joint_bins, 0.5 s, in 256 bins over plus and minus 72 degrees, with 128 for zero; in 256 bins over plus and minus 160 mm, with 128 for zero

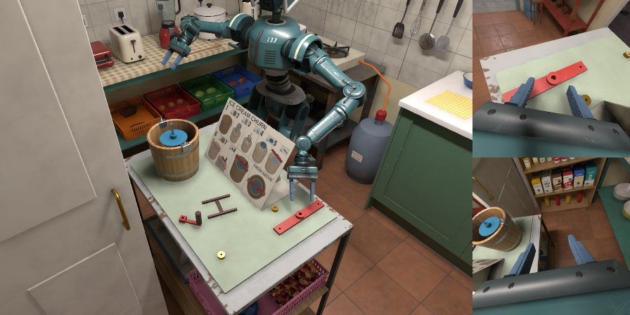R joints 82 71 -66 132 -124 78 60, 485 -272 1145, 77 0 -64, 0 -100 0, 65. L joints 60 75 -86 86 -154 48 91, 520 590 892, 56 52 -65, 69 -73 1, 64. Torso joints 435. Base. Camera 1313 1044 1835, -53 -55 -64, -71 70 0

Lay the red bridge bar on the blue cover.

128 128 128 128 128 128 128 151 128 125 128 124 129 128 127 149 128 128 128 128
